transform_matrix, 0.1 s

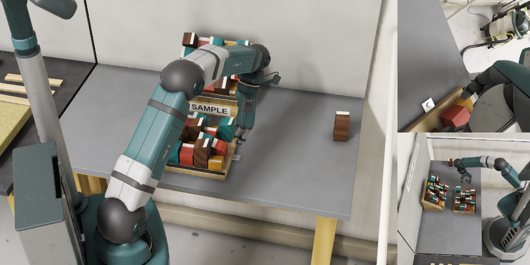R 441 340 104, -23 31 -92, -29 -93 -24, 33, tips 15 14 124, 15 80 126, 7 45 69. Base. Camera 52 -913 1270, 16 73 -66, 97 -25 -4
matrix: 0.928 -0.292 -0.229 0.441 -0.214 -0.926 0.312 0.340 -0.303 -0.241 -0.922 0.104; gripper: 0.033; thumb: 0.015 0.014 0.124; index: 0.015 0.080 0.126; middle: 0.007 0.045 0.069
base: 0.000 0.000 0.000

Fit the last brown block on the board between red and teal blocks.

matrix: 0.951 -0.023 -0.308 0.483 0.119 -0.894 0.432 0.339 -0.285 -0.447 -0.848 0.106; gripper: 0.032; thumb: 0.015 0.015 0.124; middle: 0.007 0.044 0.073
